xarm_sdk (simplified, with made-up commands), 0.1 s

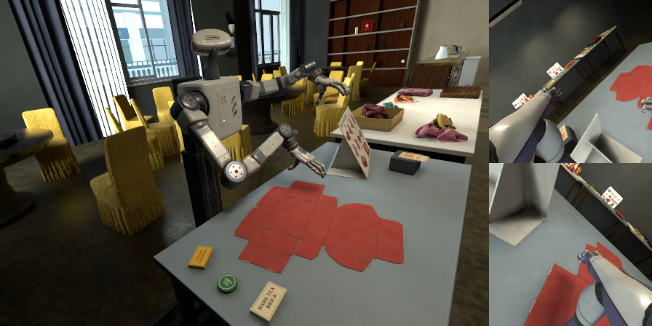R 494 55 65, 2 1 -100, 100 -2 2, 96, tips 15 -37 106, 21 130 107, 4 130 108, -12 131 105, -30 124 85. L 528 289 357, 31 -14 -94, -85 39 -34, 96, tips 15 37 106, 21 -130 107, 3 -130 108, -13 -131 104, -31 -125 83. Base. Camera 829 -958 597, -51 76 -40, 85 52 -8
right.set_servo_cartesian([494.0, 54.6, 65.3, 178.8, -0.4, 89.1])
right.set_gripper_position(850)
right.move_thumb(15.1, -36.5, 106.5)
right.move_index(21.2, 129.8, 106.6)
right.move_middle(3.6, 129.9, 107.8)
right.move_ring(-12.3, 130.6, 104.6)
right.move_little(-30.4, 124.0, 84.7)
left.set_servo_cartesian([528.4, 289.0, 356.8, -160.2, 0.0, -114.8])
left.set_gripper_position(850)
left.move_thumb(15.0, 36.5, 105.8)
left.move_index(20.9, -129.8, 106.9)
left.move_middle(3.5, -130.1, 108.1)
left.move_ring(-12.9, -131.0, 104.1)
left.move_little(-30.7, -125.1, 83.1)
base.move(0.0, 0.0, 0.0)

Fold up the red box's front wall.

right.set_servo_cartesian([461.8, 25.5, 91.0, 177.1, -0.1, 91.1])
right.move_thumb(15.0, -36.7, 106.1)
right.move_index(21.1, 129.3, 107.1)
right.move_middle(3.6, 129.7, 108.2)
right.move_ring(-12.3, 130.6, 104.5)
right.move_little(-30.7, 125.7, 83.6)
left.set_servo_cartesian([528.3, 288.4, 356.9, -160.3, 0.0, -114.8])
left.move_thumb(15.2, 35.9, 106.3)
left.move_index(20.8, -129.9, 106.5)
left.move_middle(3.6, -130.1, 108.0)
left.move_ring(-12.8, -130.5, 104.6)
left.move_little(-30.3, -125.2, 83.8)
base.move(0.0, -0.1, 0.0)
